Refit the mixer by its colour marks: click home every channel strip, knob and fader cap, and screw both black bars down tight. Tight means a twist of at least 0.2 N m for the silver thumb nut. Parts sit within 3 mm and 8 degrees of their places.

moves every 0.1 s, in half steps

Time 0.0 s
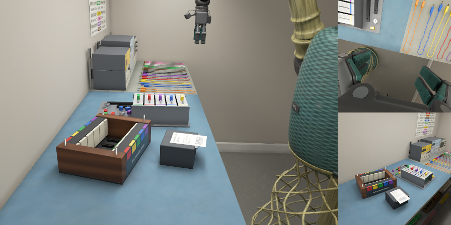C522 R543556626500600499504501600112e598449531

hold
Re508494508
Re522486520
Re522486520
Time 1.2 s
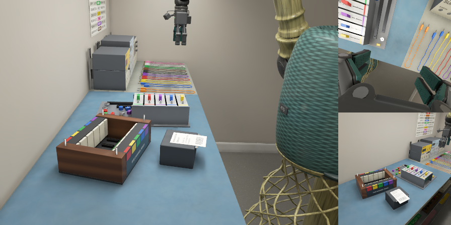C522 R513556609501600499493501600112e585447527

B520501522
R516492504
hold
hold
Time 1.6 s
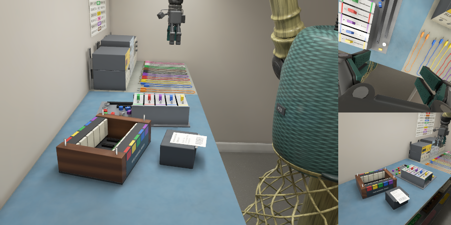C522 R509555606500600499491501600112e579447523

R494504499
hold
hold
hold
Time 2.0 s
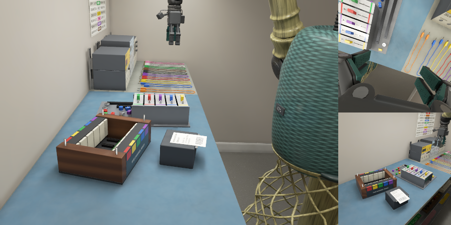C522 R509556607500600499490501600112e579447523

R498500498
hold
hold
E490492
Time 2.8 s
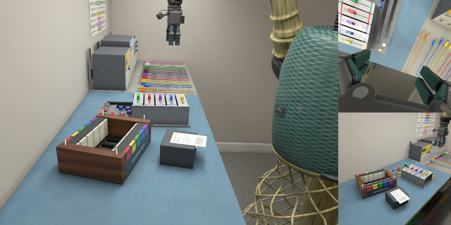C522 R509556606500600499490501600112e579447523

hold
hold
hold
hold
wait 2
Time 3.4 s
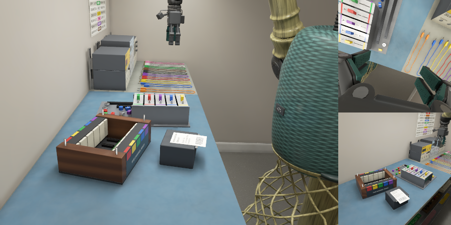C522 R509556606500600499490501600112e579447523

R505500477500484500460
R510500452500466500460
R515498431500452500460
R518500419500442500460e562480482
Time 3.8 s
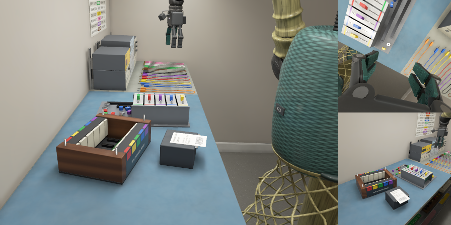C522 R510556600500600499474501597086e586444522

R515504415500438500460e564482484
R515508413500438500472e563482492
R517512415498438500500e561482500
R516514423498444500500
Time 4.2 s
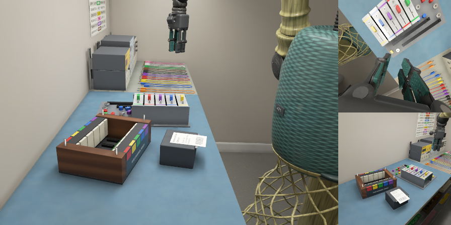C522 R514558579500600500429500571030e600441519

R510510454498468500500
R504504483498488500500
hold
hold
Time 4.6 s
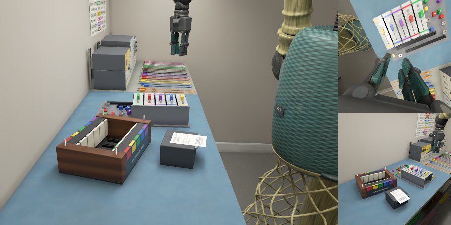C522 R515559573500600500419500559030e604440520

R500500500500502500500
hold
hold
hold
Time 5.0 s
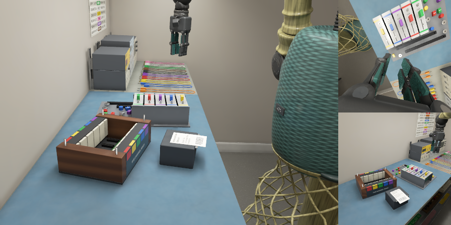C522 R515559573500600500420500560030e604440520

R502502498500500498500
R503508496499498496500
R505514493497496494500e494498519
R507518491497496492500e494496529
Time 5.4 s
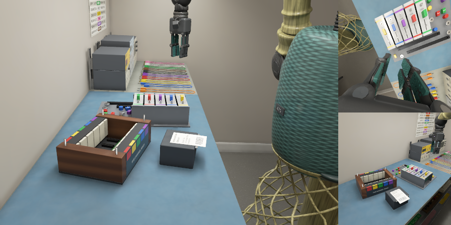C522 R516561572503600499419503558030e603440521

R509520491497496490500e492496529
R510524487497496490500e488496532
R512528482496496488500e487496538
R516530484496494486500e486496544
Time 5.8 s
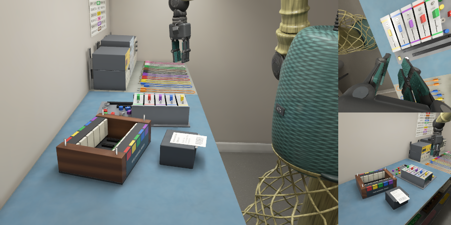C522 R519567569512599497418512555030e600439528

R518530484496492486500e484496548
R518532482496490486500e483498553
R519532477496490484500e481500559
R521532477494488485500e480502563
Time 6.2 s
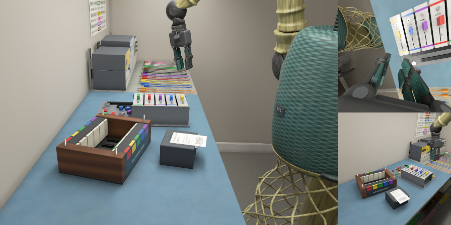C522 R523574565523597495416522549030e596438539

R521530477494488485500e479504567
R521530475496488484500e477506572
R521528475496486484500e477508574
R521526477496484486500e478512580
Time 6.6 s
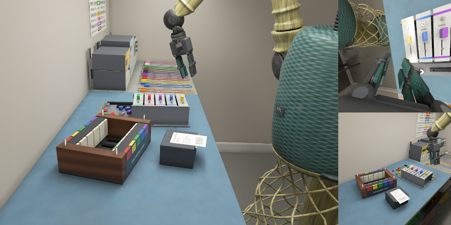C522 R527580560535594495414534539030e592440554

R519524477496484488500e480514581
R519522477497484490500e480518581
R517520478497482490500e481520583
R515516478497482492500e481524585
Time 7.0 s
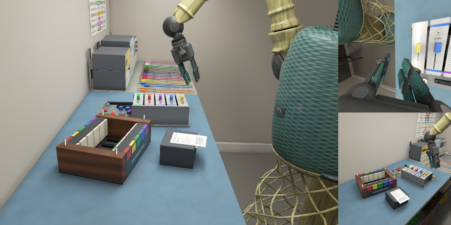C522 R531584556541591498413540529030e587443571

R513514478497482496500e481526585
R510510481498482498500e483528585
R506508481498484500500e485534585
R504506483498484502500e487538584
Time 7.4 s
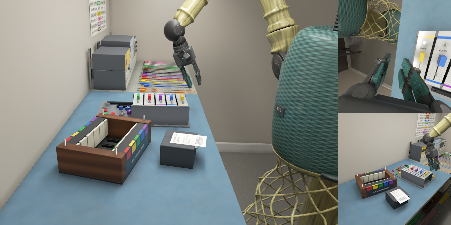C522 R533587552543590503411542516030e584449589

R502504486497484504500e488538580
R498500484497486506500e488540580
R494498485497486508500e490544578
R492498487497488510500e493544573
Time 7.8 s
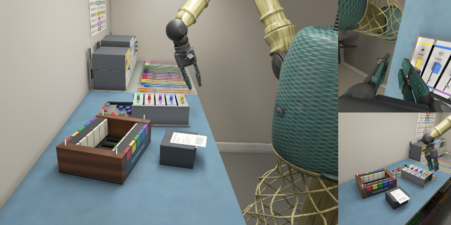C522 R532587549537593506407537504030e582458606

R491496489497490510500e495546571
R487492490496490513500e497546569
R485490490496492515500e499546567
R485488492496494515500e500544561
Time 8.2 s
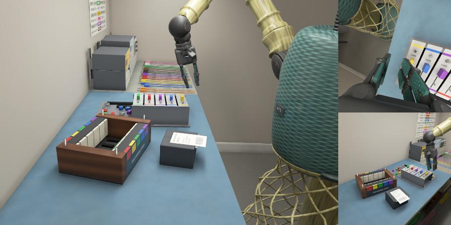C522 R529586547528596506404529498030e581467620

R485488494496494515500e501546556
R485486494496496515500e503544552
R485486496496498515500e504542548
R483484496496498515500e504540544
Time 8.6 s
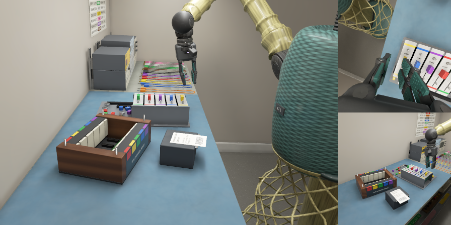C522 R526583546517598504402518494030e581476632

R484486498498500514500e505538540
R486486498498500514500e504534534
R488486500498500512500e504530532
R488486500497500510500e504528528
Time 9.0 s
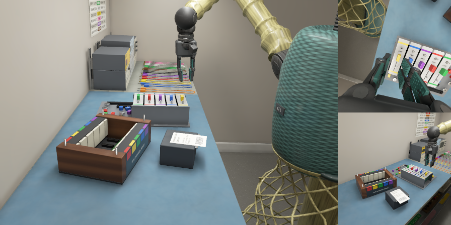C522 R522579546506600502400506494030e582484639

R490490499497502508500e505524522
R492492499497502508500e506520517
R494492501499500506500e504514514
R496494501499500504500e501510510
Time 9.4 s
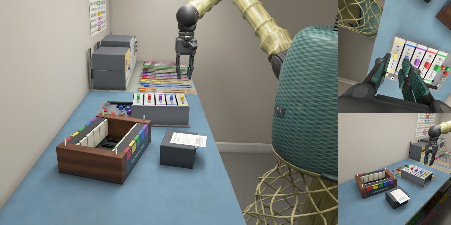C522 R521577546501600500400501494030e583488643

R498496498e501506506
hold
hold
hold
R500530502
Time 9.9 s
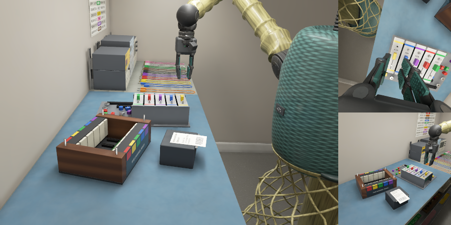C522 R521577546500600500400500494030e583489644

R498560502
R498572502
R498566502502500502500e474516499
R502558502
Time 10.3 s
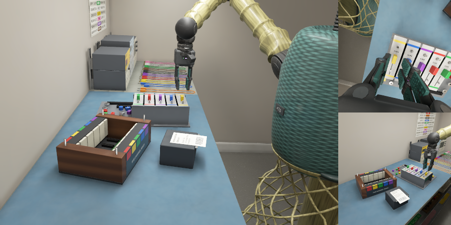C522 R520591547500600501400500494030e578492643

R502550500
R500544498
R500540498
R500524500
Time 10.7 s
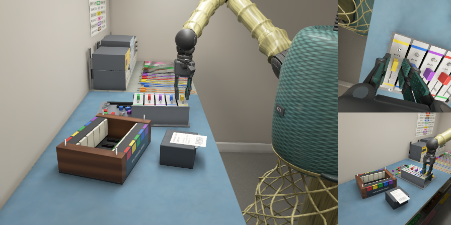C522 R520601547500600501400500494030e573493642

hold
hold
hold
hold
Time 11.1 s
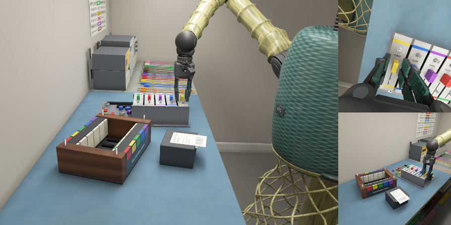C522 R520602547500600501400500494030e573494642

hold
R502500498500500500470
hold
hold
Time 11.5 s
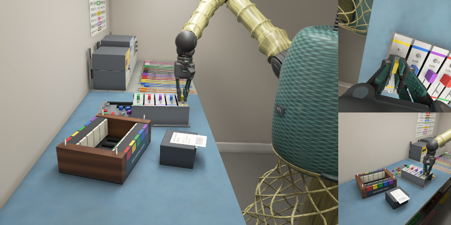C522 R520602547500600501400500494011e573494642

R500500500
hold
hold
R500484500
R500454500e522496511
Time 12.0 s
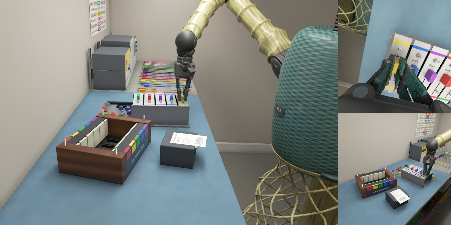C522 R520601547500600501400500494011e574493642

R500424498e532490512
R502404498e539482509
R497394496500502500500
R495392493500504500500e527490507
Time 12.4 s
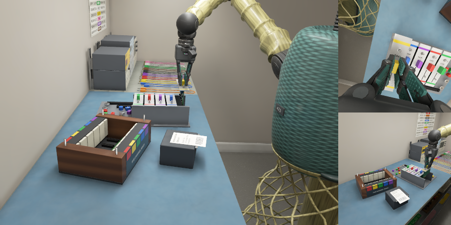C522 R520582547499600501400499495011e582490644

R483408476500514498500e495490491
R463436448500528498500e467462452
R446466424500540500500e449438416
R438486411500548500500e442434399
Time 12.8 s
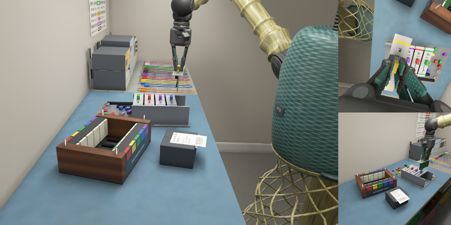C522 R513567538500600501401500514011e577483635

R438496409500552500500e440442393
R436500414498550502500e444452394
R434502414498550502500e448458394
R436500412498550502500e449464392
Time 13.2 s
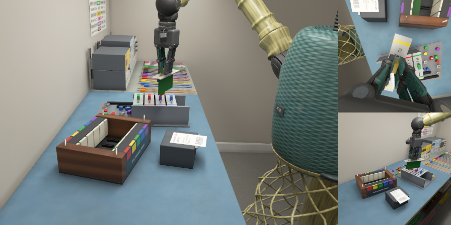C522 R499567519501600501413500549011e565471612

R438500409498552502500e453470391
R436500412498552502500e455476391
R436500414498550502500e459482390
R436500414500550500500e461488390
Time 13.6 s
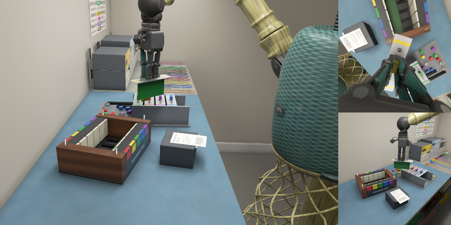C522 R487567502500600500434500575011e555466588

R436502414500550500500e463496390
R436506414498550502500e464500392
R434508414498552502500e466506392
R434510414498552502500e466514392
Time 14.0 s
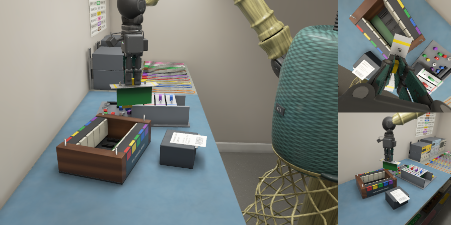C522 R472568481501600500471500596011e547466564

R436516414500550502500e466522392
R437522416500550502500
R439534419498548502500e473532389
R444548427498544502500e474538394
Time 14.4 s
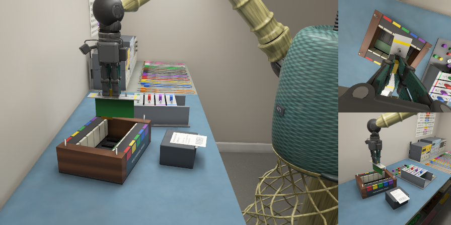C522 R459573462501600500507500600011e540472540

R459554445500532502500
R474554469500520502500
R489538489
R498518500
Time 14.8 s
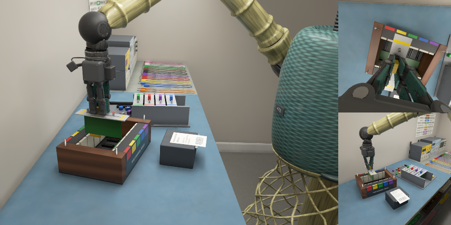C522 R453583454501600500524500597011e535479528

hold
R500498500500502500500
hold
R500500500500500500500
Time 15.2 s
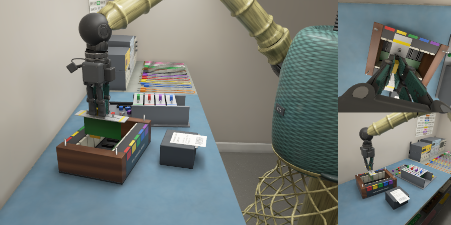C522 R453584453500600500524500597011e535479527

R502504500
R502512498500500498500
R500520498
R500526498
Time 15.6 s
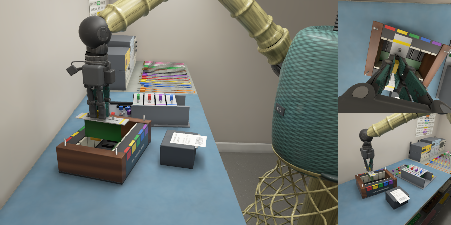C522 R453586453501600500524500597011e534480527

R502530500
R502534500
R500538500
R500540500e486518498
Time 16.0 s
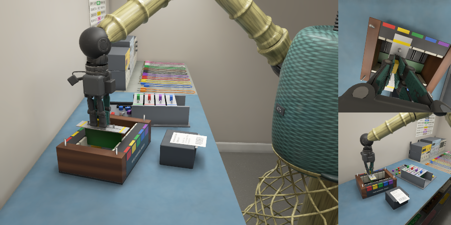C522 R453594453501600500524500597011e532483526

R500536500e488516498
R502530500e490514497
R502524500
R502520500
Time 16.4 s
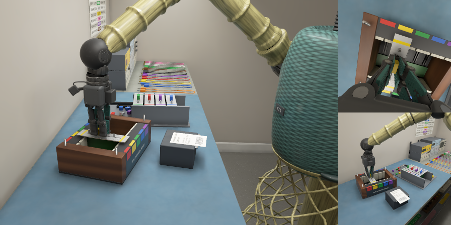C522 R453601453501600500524500597011e530486525

R500518500
R500520500
R500526500
R500534500
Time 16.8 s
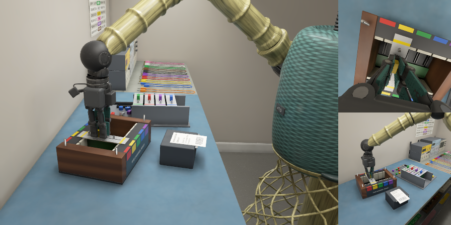C522 R453602453501600500524500597011e529486525

R502536502
hold
hold
R500526502
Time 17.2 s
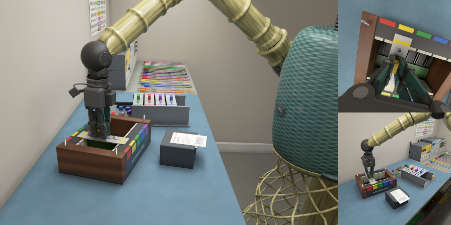C522 R453602453500600499524500597011e529486525

R500516502
R500506502
R500498502
R500496502
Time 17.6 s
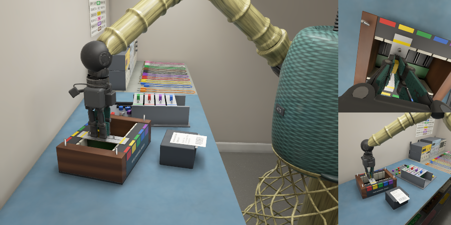C522 R453602453500600500524500597011e530486525

hold
hold
R500496500500500498519
hold
hold
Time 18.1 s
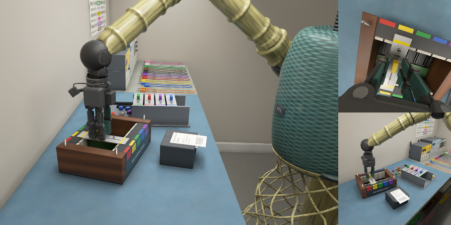C522 R453601453501600499525500597031e530486525

hold
R502484500
R502456500
R505430509500496502500e519470522
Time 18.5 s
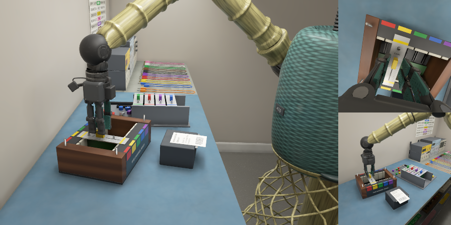C522 R453595453501600499524500597030e531484525

R515418524502486502500e525460539
R528432547500474500500
R542460571500460498500
R552486588500450498500
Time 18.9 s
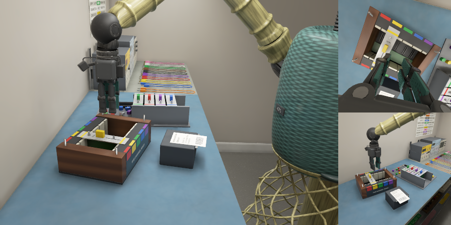C522 R460583465501600500501500600030e537475538

R554498592500448500500
R556500591500446500500e520480608
R556500589502446500500e520488610
R554502592502448500500
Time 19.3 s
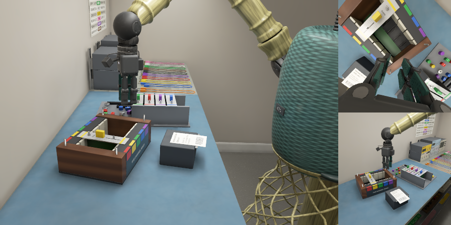C522 R472583485500600500462500593030e542470561

R554500592502448498500
R556500589502446498500
R556500589502446498500e531510613
R556502591500448498500e533516617
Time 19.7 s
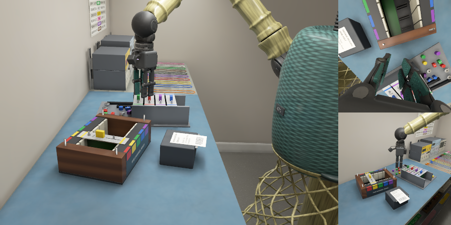C522 R484583504500600500429500571030e549470585

R554502592500448500500e539518612
R554506592502448500500e541524610
R554508590502448500500e542530605
R554510590502448498500e546536607
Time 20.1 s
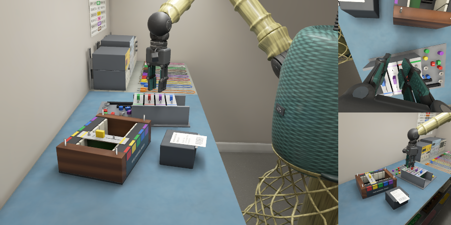C522 R495585524500600500408500538030e558475610

R554514590502448498500e548542605
R554522588502448500500e549548600
R551532582502452500500e546552593
R541538567502462500500e534550572
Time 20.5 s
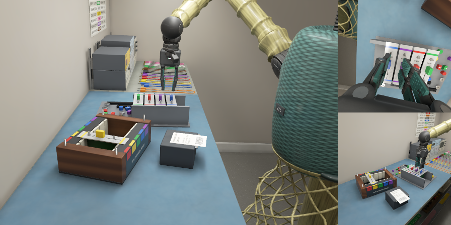C522 R505589541499600500400499506030e569485632

R524542543502476498500e514536543
R511534519502488498500e500520516
R505518505
hold
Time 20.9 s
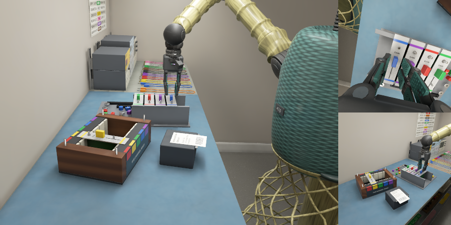C522 R508596547500600500400500494030e571491638

hold
hold
R497512496
R499526496
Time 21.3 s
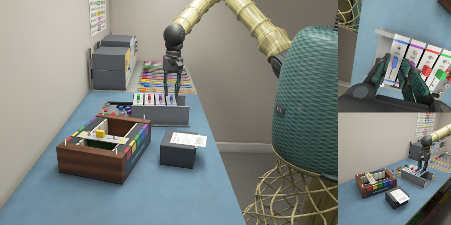C522 R509596547500600501400500495030e570490637

R500532498
R500528498
hold
R502504500
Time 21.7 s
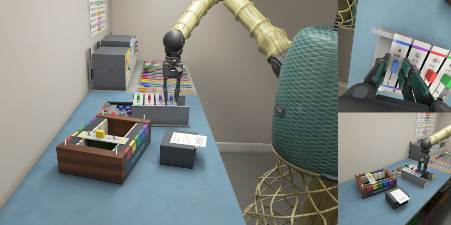C522 R508602546500600501400500495030e567491636

hold
hold
R500500500500500500470
hold
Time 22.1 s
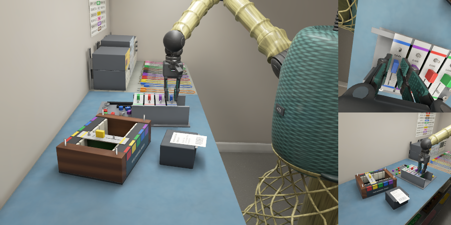C522 R509602546500600501400500495014e568491636

hold
hold
R500494498
R500468498e511496505
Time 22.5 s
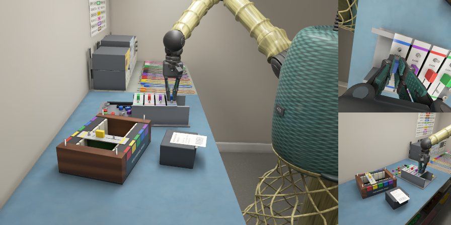C522 R509602546500600501400500495011e568491636

R500438498e525488509
R500412500e535480507
R500396498e541476505
R499390494502502500500e538472499
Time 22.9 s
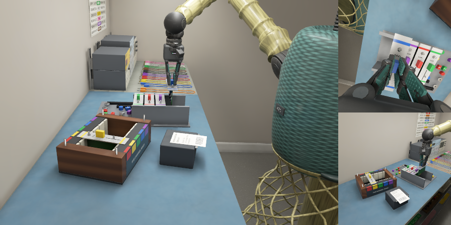C522 R508585546500600500400500495011e575488638

R492394487502508500500e526466486
R475418463500526500500
R456448437500544500500
R443476419500556500500
